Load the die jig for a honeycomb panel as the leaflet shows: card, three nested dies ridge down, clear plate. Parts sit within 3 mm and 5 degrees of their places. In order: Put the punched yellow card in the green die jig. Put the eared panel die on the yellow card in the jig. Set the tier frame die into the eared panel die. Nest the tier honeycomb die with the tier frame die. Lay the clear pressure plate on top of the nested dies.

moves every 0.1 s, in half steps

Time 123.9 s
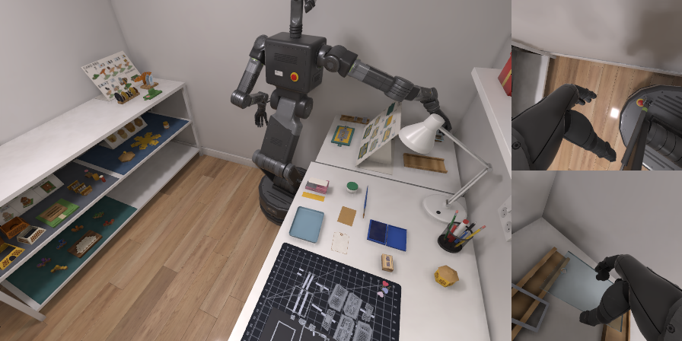C542 R740707555493599491590503456081t516500624i523595625m507595625r490541561l479540555e657631532 L498753665516585449539447424096t515512623i521394624m504394625r487393622l472396602e463669608

R467428563495504505500
R459424548498506507500
R453422540500506506500
R446422531500504506500
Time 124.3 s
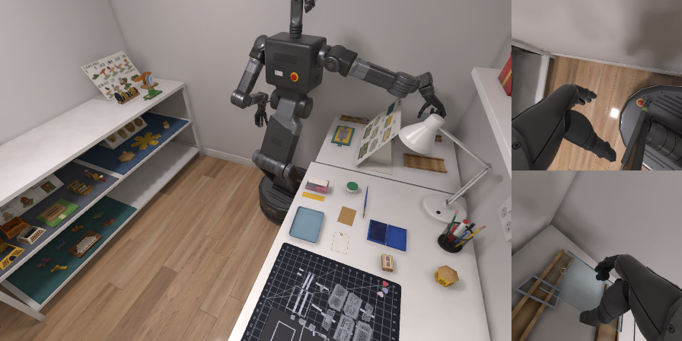C542 R732692565489599489588505453081t516500624i523595625m507595625r490541561l479540555e658625530 L498753665516585449539447424096t515512623i521394624m504394625r487393622l472396602e463669608

R443422526500502506500
R440424522500504506500
R437424521500504506500
R435426520500504508500
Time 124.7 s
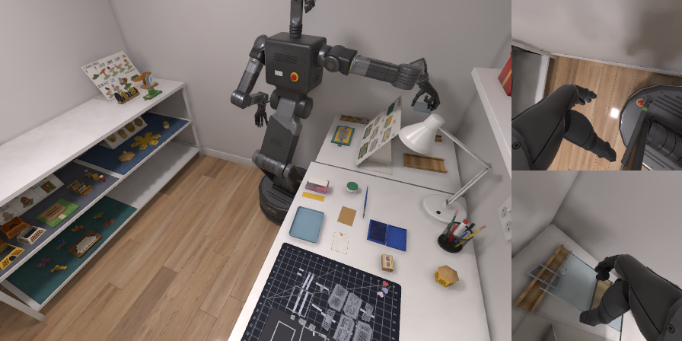C542 R719676570486598490587507451081t516500624i523595625m507595625r490541561l479540555e657613525 L498753665516585449539447424096t515512623i521394624m504394625r487393622l472396602e463669608

R434428516
R429430515502502506500
R428432515503502505500
R424436518504504507500
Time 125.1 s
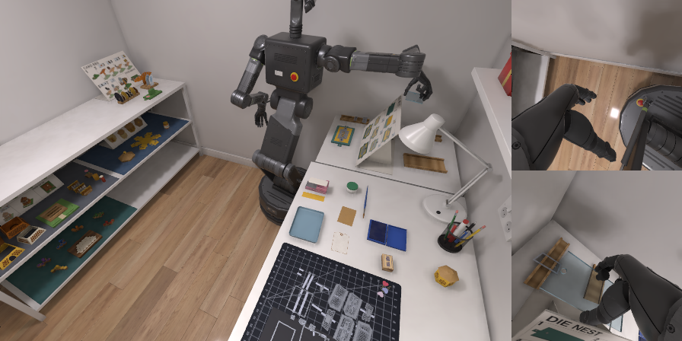C542 R704661573483598491586511450081t516500624i523595625m507595625r490541561l479540555e654598522 L498753665516585449539447424096t515512623i521394624m504394625r487393622l472396602e463669608

R420442519504504507500
R417452522505502505500
R414462527507502504500
R412484536509502504500
